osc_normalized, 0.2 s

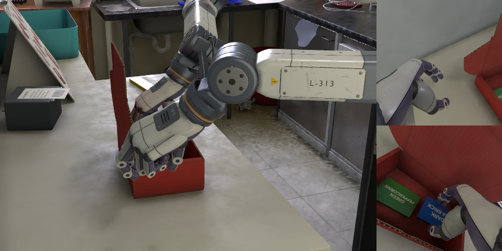R 519 6 824, 0 0 -100, 100 -2 0, 50, tips 15 14 124, 24 79 125, 7 79 125, -10 43 56, -22 41 51. L 579 277 905, -2 -37 -93, -100 3 1, 46, tips 14 -17 124, 24 -77 125, 6 -78 125, -10 -40 66, -21 -39 59. Base. Camera 733 1047 1311, -24 -89 -39, -96 27 0

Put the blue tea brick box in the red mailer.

[0.001, 0.000, -0.091, 0.000, 0.000, 0.000, 0.27, 0.000, 0.000, 0.000, 0.000, 0.000, 0.000, 0.000, 0.000, 0.000, 0.000, 0.000, 0.000, 0.000, 0.000, 0.000, 0.000, 0.000, 0.000, 0.000, 0.000, 0.000, 0.06, 0.000, 0.000, 0.000, 0.000, 0.000, 0.000, 0.000, 0.000, 0.000, 0.000, 0.000, 0.000, 0.000, 0.000, 0.000, 0.000, 0.000, 0.000]
